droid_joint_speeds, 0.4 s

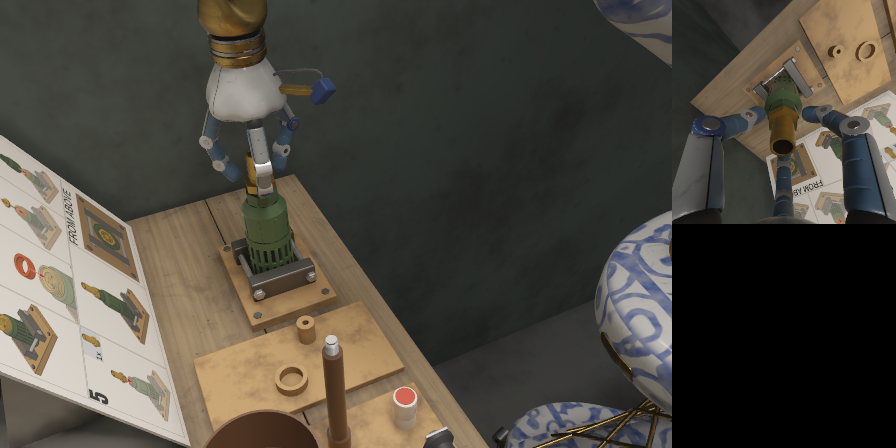R joints 0 49 -45 67 33 77 -77, 584 -226 182, 0 0 -100, 81 58 0, 48, tips 0 -32 147, 27 16 146, -28 16 147. Torso joints 476. Base. Camera 593 383 580, -13 -77 -63, -98 20 -5

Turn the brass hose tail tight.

[0.17, -0.10, 0.39, 0.02, -0.32, -0.12, -1.92, 0.66, 0.000, 0.000, 0.000, 0.000, 0.000, 0.000, 0.000, 0.000, 0.000, 0.000, 0.000, 0.000, 0.000]
